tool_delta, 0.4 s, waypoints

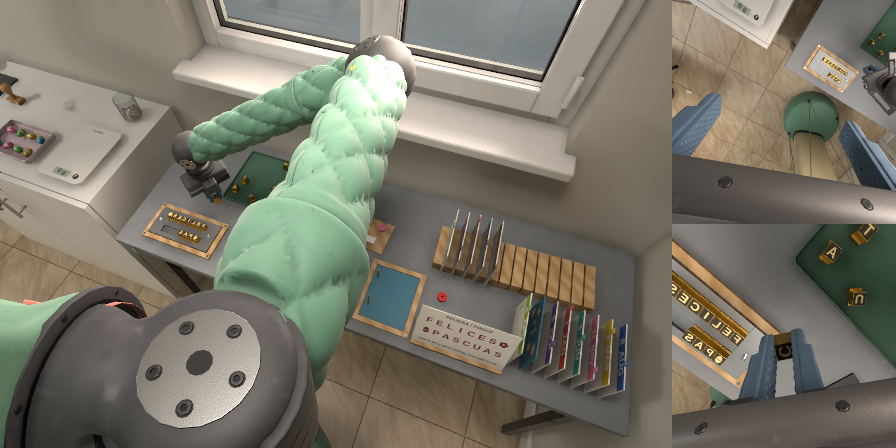R -375 911 654, -5 100 8, 83 -1 56, 15. L -716 368 683, 0 100 0, 100 0 -7, 110. Base. Camera 1783, -4 85 52, 100 4 0

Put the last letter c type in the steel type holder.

R517389515506501445485 L501499500500500500500 B500500500
